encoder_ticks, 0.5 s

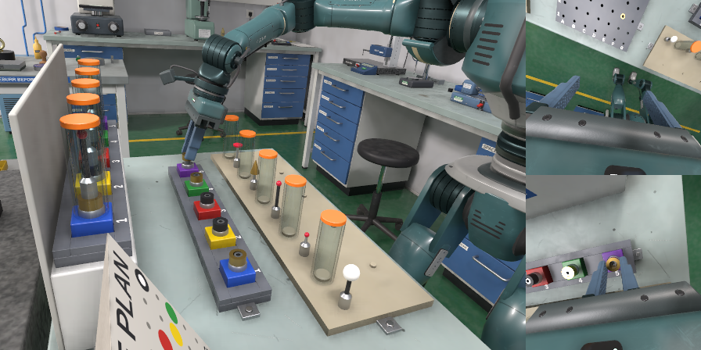R joints 88 61 -105 90 -103 60 -137, 539 -381 920, 30 -5 -95, -16 -99 0, 23. L joints -25 130 41 116 126 -82 47, 371 250 1159, 0 0 -100, 0 -100 0, 110. Torso joints 440. Base. Camera 794 304 1213, -49 -76 -42, -86 51 8
3052,2746,852,3071,872,2727,487,23,1758,3530,2517,3373,3480,1118,2581,110,440,0,0,2048

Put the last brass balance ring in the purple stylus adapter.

3040,2742,850,3065,866,2715,489,19,1758,3530,2517,3373,3480,1118,2581,110,440,0,0,2048
